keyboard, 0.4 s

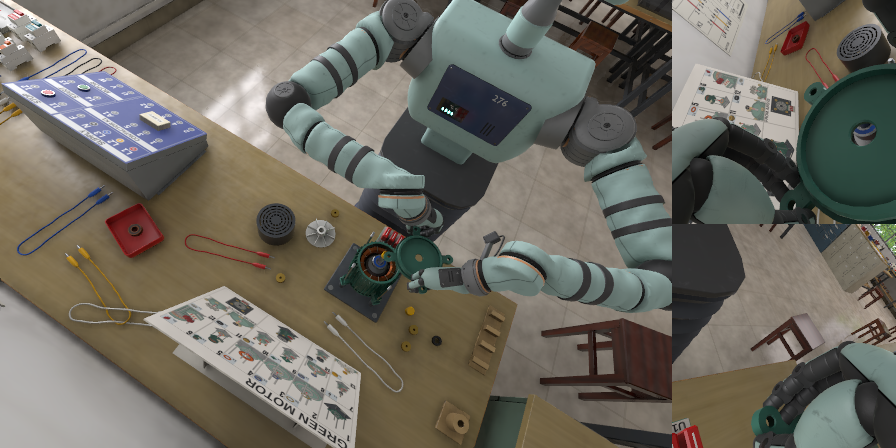R 280 628 307, 0 100 0, 100 0 -1, 13, tips 12 26 104, 20 52 105, 5 52 105. L 278 630 178, 0 100 0, 100 0 0, 13, tips 13 -25 104, 20 -51 105, 5 -51 105. Base. Camera 1659, 13 89 44, 99 -15 0

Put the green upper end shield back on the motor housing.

R> a56 w10 q10 x13 L> a34 w11 q9 x13
